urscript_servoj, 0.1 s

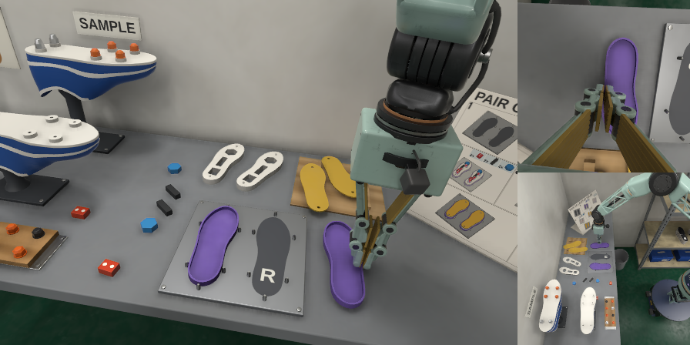R joints 27 59 79 0 42 160, 862 -417 32, 0 0 -100, 12 99 0, 2. Torso joints 166. Camera 444 -264 453, 82 7 -56, 13 -99 7
servoj([0.4653, 1.0321, 1.3733, 0.0025, 0.7341, 2.7900])
rq_move(252)
set_torso([0.166])

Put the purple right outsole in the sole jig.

servoj([0.4612, 1.0077, 1.3799, 0.0029, 0.7534, 2.7939])
rq_move(255)
